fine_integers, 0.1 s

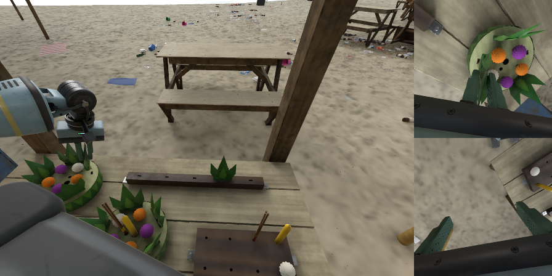R 324 -327 336, 0 0 -100, 0 100 0, 110. L 368 554 131, -23 19 -96, -73 62 29, 15. Base. Head 23 42. Camera 152 33 570, 69 29 -67, 39 -92 0
32445,-32663,33609,-12,31386,24,11000,36761,55377,13135,12521,-27117,-4014,1457,0,0,0,3957,7343

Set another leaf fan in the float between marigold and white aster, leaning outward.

32514,-32681,33558,-13,31391,17,11000,36530,55928,12735,12551,-27100,-4061,1188,6,1,0,3961,7344
